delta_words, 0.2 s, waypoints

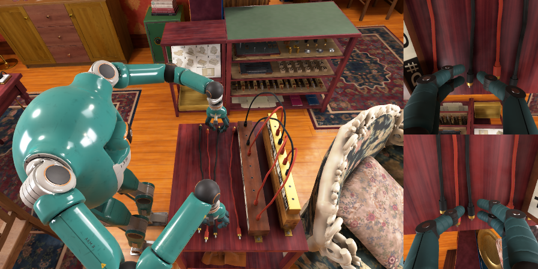R -9 847 310, 6 100 -1, 100 -6 0, 20, tips 0 -19 145, 12 19 146, -12 19 146. L 24 848 762, 5 100 1, -99 5 14, 20, tips 0 19 145, 12 -18 146, -12 -18 147. Base. Camera 888, -5 76 65, 100 6 0

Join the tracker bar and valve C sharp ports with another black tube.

R down 2 tipaway 0 open 1t500499500i500501500 L down 2 open 1t500500500i500500500m500500500 B500500500
